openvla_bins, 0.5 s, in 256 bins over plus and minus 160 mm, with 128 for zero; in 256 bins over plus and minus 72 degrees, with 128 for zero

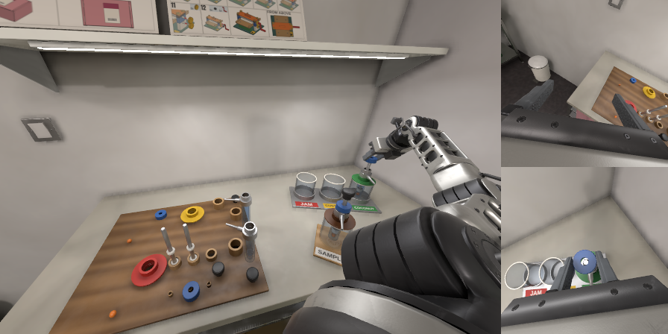R 499 -39 685, 2 36 93, 100 1 -2, 40. L -470 177 98, -49 15 86, 81 -29 51, 110. Base. Head -48 29. Camera 1371, 0 -88 -48

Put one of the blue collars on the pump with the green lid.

128 138 133 128 128 128 70 128 128 128 128 128 128 255 128 128 128 128 128
